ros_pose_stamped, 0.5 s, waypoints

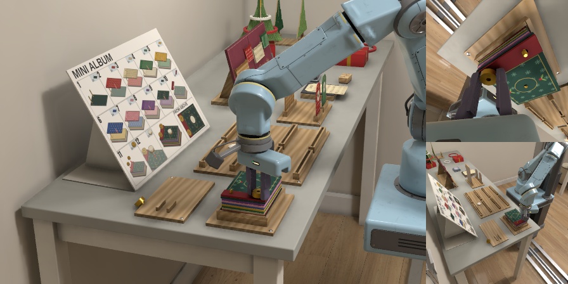R 383 371 68, 0 1 -100, 90 -44 -1, 23. Camera 27 1584 683, 32 -87 -38, -94 -33 -2
pose: {position: {x: 0.3831, y: 0.3708, z: 0.0679}, orientation: {x: -0.847, y: -0.531, z: 0.000, w: 0.004}}
gripper: {position: 0.0233}

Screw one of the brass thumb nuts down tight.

pose: {position: {x: 0.3741, y: 0.3656, z: 0.0658}, orientation: {x: -0.992, y: -0.123, z: -0.001, w: 0.004}}
gripper: {position: 0.0177}
